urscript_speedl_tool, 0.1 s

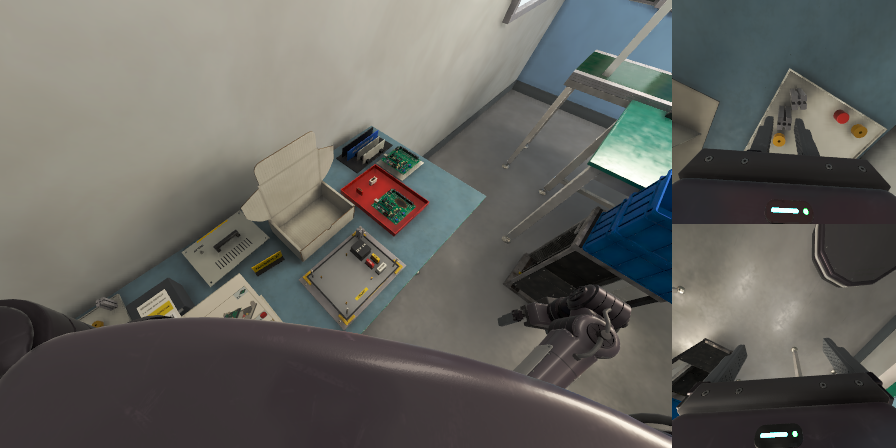R 507 691 113, 0 100 0, -99 0 17, 110. L -637 678 -32, 0 100 0, -93 0 37, 30. Base. Head 10 58. Camera 740, 0 85 53, 100 0 0

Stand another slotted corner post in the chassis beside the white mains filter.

speedl(in_tool([0.000, 0.000, 0.000, 0.00, 0.00, 0.00]), a=5) # right
rq_move(0) # right
speedl(in_tool([0.000, 0.001, 0.059, 0.00, 0.00, 0.00]), a=5) # left
rq_move(186) # left
set_base([0.000, 0.000, 0.00])
set_head([0.00, 0.00])
